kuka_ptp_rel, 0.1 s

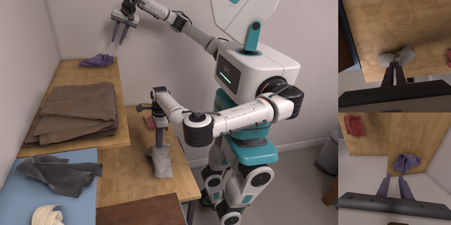R joints 119 51 -89 73 -106 104 -73, 576 -456 1248, 37 -33 -87, 93 5 37, 30. L joints 83 12 -95 93 -98 85 84, 424 4 894, 2 3 -100, 5 -100 -3, 9. Torso joints 402. Base. Camera 546 756 1575, -18 -81 -55, -98 20 3

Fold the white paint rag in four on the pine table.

L: PTP_REL {A1 0.71, A2 1.55, A3 -0.08, A4 2.18, A5 0.33, A6 1.12, A7 0.53}
L: GRIP(4.3)
